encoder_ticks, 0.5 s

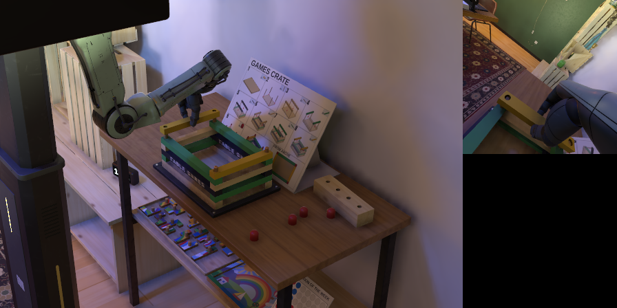R joints 1 4 104 39 -103 -79, 485 118 154, 0 1 -100, 3 100 1, 8, tips 20 38 148, 21 77 150, 8 54 76, -13 52 68. Torso joints 825. Base. Camera -665 -1613 1289, 52 68 -52, 80 -60 0
2060,2096,3229,2488,877,1153,8,20,38,148,21,77,150,8,54,76,-13,52,68,825,0,0,2048

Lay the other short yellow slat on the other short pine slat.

2060,2093,3210,2484,895,1137,0,22,60,141,24,55,142,8,54,76,-13,52,68,825,0,0,2048
